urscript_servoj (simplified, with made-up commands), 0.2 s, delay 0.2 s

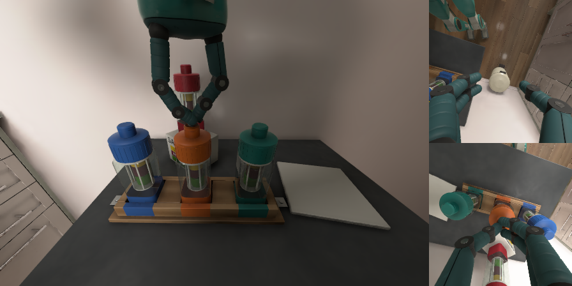R joints 92 50 -66 114 95 -93 -2, 386 -82 194, 0 1 -100, 7 100 1, 0, tips 0 -6 145, 12 5 146, -12 7 145. L joints 85 78 -61 118 104 -98 -38, 376 261 230, -7 4 -100, 15 99 3, 65, tips 0 41 145, 12 -40 147, -12 -40 147. Torso joints 479. Base. Head -22 30. Camera 192 -34 257, 80 -33 -50, -38 -92 0
right: servoj([1.5980, 0.8695, -1.1604, 1.9894, 1.6508, -1.6262, -0.0362])
right: rq_move(255)
right: set_thumb([0.000, -0.006, 0.145])
right: set_index([0.012, 0.005, 0.146])
right: set_middle([-0.012, 0.007, 0.145])
left: servoj([1.4874, 1.3698, -1.0599, 2.0681, 1.8119, -1.7018, -0.6594])
left: rq_move(124)
left: set_thumb([0.000, 0.041, 0.145])
left: set_index([0.012, -0.040, 0.147])
left: set_middle([-0.012, -0.040, 0.147])
set_torso([0.479])
set_base([0.000, 0.000, 0.0000])
set_head([-0.3919, 0.5242])

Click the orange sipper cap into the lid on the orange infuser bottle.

right: servoj([1.5990, 0.8701, -1.1587, 1.9882, 1.6540, -1.6279, -0.0370])
right: rq_move(201)
right: set_thumb([0.000, -0.023, 0.146])
right: set_index([0.012, 0.021, 0.147])
right: set_middle([-0.012, 0.022, 0.146])
left: servoj([1.4851, 1.3684, -1.0615, 2.0669, 1.8107, -1.7007, -0.6604])
left: rq_move(122)
left: set_thumb([0.000, 0.042, 0.145])
left: set_index([0.012, -0.041, 0.147])
left: set_middle([-0.012, -0.041, 0.147])
set_head([-0.3899, 0.5247])
